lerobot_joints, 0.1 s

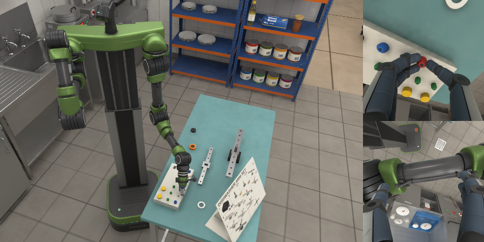R joints -4 81 128 -3 110 2, 253 -203 1658, 0 0 -100, 100 0 0, 126, tips 0 -75 146, 12 74 147, -12 74 147. L joints 18 -3 89 22 -51 144, 492 317 924, 0 0 -100, 99 -16 0, 9, tips 0 13 144, 12 -13 146, -12 -13 146. Torso joints 844. Base. Camera 1488 93 2451, -72 15 -68, 17 98 3
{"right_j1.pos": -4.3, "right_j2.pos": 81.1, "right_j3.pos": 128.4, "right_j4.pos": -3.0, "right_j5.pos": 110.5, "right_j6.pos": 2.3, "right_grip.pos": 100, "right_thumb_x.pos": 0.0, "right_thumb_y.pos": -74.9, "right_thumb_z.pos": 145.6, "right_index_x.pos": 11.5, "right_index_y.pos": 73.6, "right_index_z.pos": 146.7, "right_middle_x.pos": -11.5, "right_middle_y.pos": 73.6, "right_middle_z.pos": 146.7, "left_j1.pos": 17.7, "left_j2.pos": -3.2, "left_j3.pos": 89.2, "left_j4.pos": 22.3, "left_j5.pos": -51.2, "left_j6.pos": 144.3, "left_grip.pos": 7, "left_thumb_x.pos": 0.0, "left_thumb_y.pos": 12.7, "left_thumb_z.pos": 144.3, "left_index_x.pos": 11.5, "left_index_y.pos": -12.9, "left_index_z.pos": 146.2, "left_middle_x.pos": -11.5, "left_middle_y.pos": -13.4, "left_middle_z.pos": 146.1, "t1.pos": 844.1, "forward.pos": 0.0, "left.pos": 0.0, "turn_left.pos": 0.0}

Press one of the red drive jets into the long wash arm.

{"right_j1.pos": -4.4, "right_j2.pos": 81.2, "right_j3.pos": 128.4, "right_j4.pos": -3.0, "right_j5.pos": 110.5, "right_j6.pos": 2.3, "right_grip.pos": 100, "right_thumb_x.pos": 0.0, "right_thumb_y.pos": -74.8, "right_thumb_z.pos": 145.6, "right_index_x.pos": 11.5, "right_index_y.pos": 73.6, "right_index_z.pos": 146.8, "right_middle_x.pos": -11.5, "right_middle_y.pos": 73.6, "right_middle_z.pos": 146.8, "left_j1.pos": 29.7, "left_j2.pos": -2.6, "left_j3.pos": 90.5, "left_j4.pos": 28.7, "left_j5.pos": -58.0, "left_j6.pos": 132.1, "left_grip.pos": 0, "left_thumb_x.pos": 0.0, "left_thumb_y.pos": -4.9, "left_thumb_z.pos": 136.3, "left_index_x.pos": 11.5, "left_index_y.pos": 0.7, "left_index_z.pos": 141.0, "left_middle_x.pos": -11.5, "left_middle_y.pos": 0.0, "left_middle_z.pos": 140.8, "t1.pos": 844.1, "forward.pos": 0.0, "left.pos": 0.0, "turn_left.pos": 0.0}
